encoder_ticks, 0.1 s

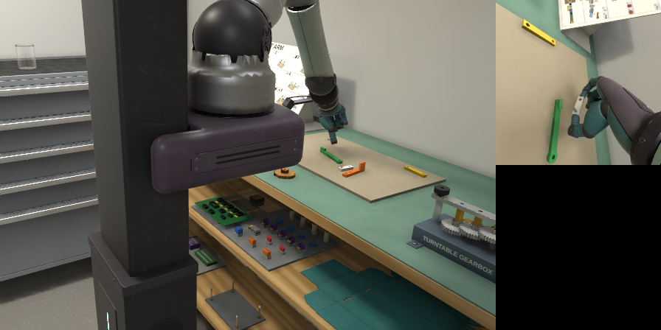R joints -37 66 -9 80 2 -7 -22, 625 316 891, 28 -24 -93, 65 76 0, 24, tips 16 20 107, 16 74 108, 7 44 66, -10 41 59, -21 41 54. Torso joints 815. Base. Camera -321 -604 1301, 53 77 -36, 83 -56 4
1622,2794,1941,2959,2065,1973,1798,24,16,20,107,16,74,108,7,44,66,-10,41,59,-21,41,54,815,0,0,2048

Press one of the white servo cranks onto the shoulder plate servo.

1627,2781,1966,2959,2132,2023,1862,20,17,22,105,17,71,107,7,44,66,-10,41,59,-21,41,54,815,0,0,2048
